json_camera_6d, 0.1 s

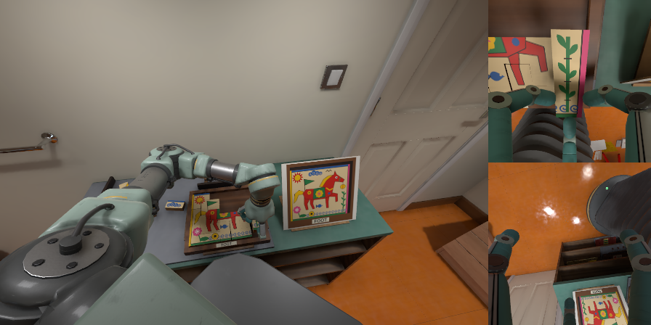R 453 286 158, 0 74 67, -85 -35 39, 142, tips 0 -82 147, 71 41 147, -71 41 147. L 47 217 619, 0 74 68, 78 -43 46, 37, tips 0 27 133, 24 -14 132, -21 -12 132. Base. Camera 1417, 0 -74 -68
{"right": {"position": [0.453, 0.286, 0.158], "rotation": [-0.525, 0.574, -0.629, -0.851, -0.354, 0.388], "gripper": 0.142, "thumb": [0.000, -0.082, 0.147], "index": [0.071, 0.041, 0.147], "middle": [-0.071, 0.041, 0.147]}, "left": {"position": [0.047, 0.217, 0.619], "rotation": [-0.628, -0.525, 0.574, 0.778, -0.426, 0.461], "gripper": 0.037, "thumb": [0.000, 0.027, 0.133], "index": [0.024, -0.014, 0.132], "middle": [-0.021, -0.012, 0.132]}, "base": [0.000, 0.000, 0.000]}

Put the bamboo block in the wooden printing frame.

{"right": {"position": [0.453, 0.287, 0.158], "rotation": [-0.525, 0.574, -0.628, -0.851, -0.353, 0.389], "gripper": 0.142, "thumb": [0.000, -0.082, 0.147], "index": [0.071, 0.041, 0.147], "middle": [-0.071, 0.041, 0.147]}, "left": {"position": [0.048, 0.224, 0.624], "rotation": [-0.633, -0.523, 0.570, 0.774, -0.428, 0.467], "gripper": 0.022, "thumb": [0.000, 0.021, 0.129], "index": [0.018, -0.007, 0.128], "middle": [-0.020, -0.011, 0.131]}, "base": [0.000, 0.000, 0.000]}
